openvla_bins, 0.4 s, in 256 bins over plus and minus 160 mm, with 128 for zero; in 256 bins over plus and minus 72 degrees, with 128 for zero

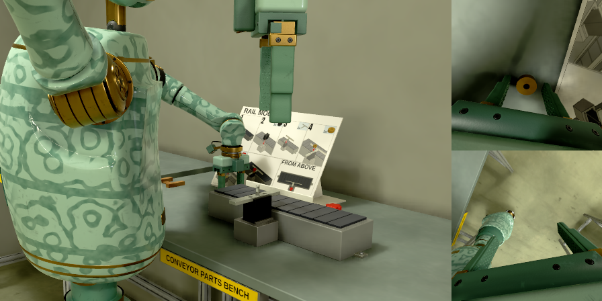R 52 -49 568, -2 98 18, 2 18 -98, 110. L 17 135 1653, -1 98 17, 81 -9 58, 58. Base. Camera 442, 2 -98 -18

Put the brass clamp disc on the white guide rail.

128 128 128 128 128 128 255 128 125 127 128 128 128 1 128 128 128
